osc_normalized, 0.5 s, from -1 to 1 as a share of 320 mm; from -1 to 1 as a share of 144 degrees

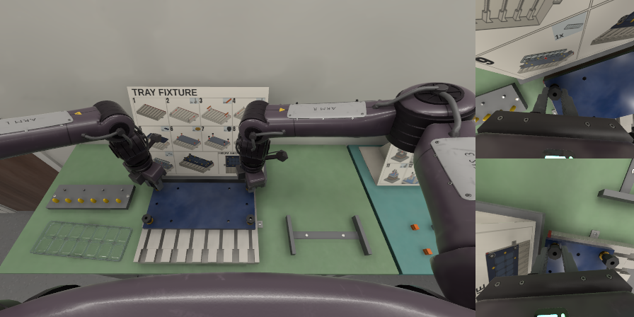R 442 -39 83, -1 1 -100, -97 -26 1, 27. L 442 279 83, -2 0 -100, -42 -91 1, 25. Base. Head 0 54. Camera 128 2 670, 58 0 -81, 0 -100 0

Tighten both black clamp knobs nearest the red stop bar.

[-0.002, 0.000, -0.001, -0.005, 0.000, -0.406, 0.24, 0.002, -0.001, -0.001, -0.003, 0.001, -0.404, 0.27, 0.000, 0.000, 0.000, 0.000, 0.000]
